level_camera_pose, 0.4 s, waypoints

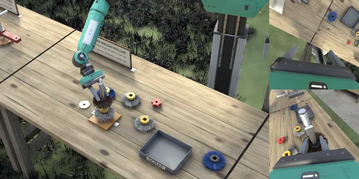R -195 1361 1420, 49 61 -62, -78 0 -62, 39. L 543 1032 1280, 0 100 0, -95 0 32, 110. Camera 1518, -2 68 73, 100 3 0
R451840605549561438422500438039 L636758570500600500405500532110

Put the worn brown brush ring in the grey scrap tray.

R451802605549561438422500438029
